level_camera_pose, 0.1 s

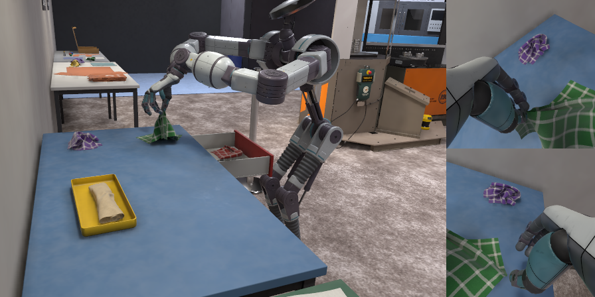R -325 472 1897, 4 97 -24, -98 -1 -21, 38, tips 21 29 153, 30 88 154, 6 87 155. L -265 414 1705, 3 100 1, 93 -3 37, 0, tips 22 -51 152, 32 -66 154, 5 -65 153. Base. Camera 1433, 1 33 94, 100 -4 0
R419618724504597476402499479038t500500500i500500500m500500500 L434603676503600501593497537000t500500500i500500500m500500500 B500500500

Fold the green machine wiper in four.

R420622723504596472402499482038t500499500 L434604676504600501593496537000t503475489i497517492m501507496
